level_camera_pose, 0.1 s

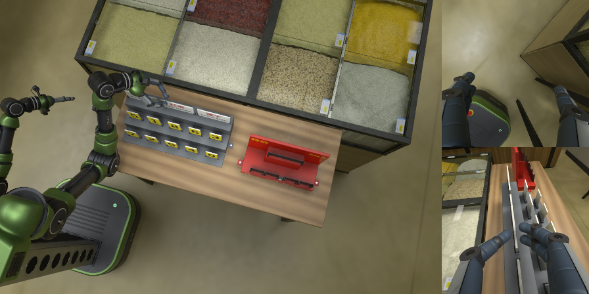R -231 1230 480, 71 65 -27, -32 -5 -95, 13, tips 0 -15 145, 12 14 146, -12 14 146. L -793 1549 577, 8 96 26, 92 -18 36, 126, tips 0 75 145, 12 -74 147, -12 -74 147. Base. Camera 2210, -1 97 23, 100 1 0
R442808370571565473468495405013t500500500i500500500m500500500 L302887394508596526592482536126t500500500i500500500m500500500 B500500500

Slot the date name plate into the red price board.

R442813370571565473468496405013
